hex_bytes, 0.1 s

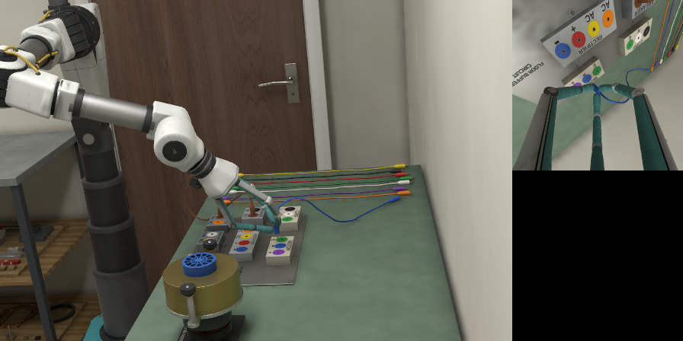R -26 579 1388, 60 76 24, 71 -65 29, 10, tips 0 -16 200, 9 4 198, -9 4 198. Base. Camera 664, -3 31 95, 99 11 0

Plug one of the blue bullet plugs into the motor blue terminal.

8027FA804800800800FFF800800800800800800800800800800800800
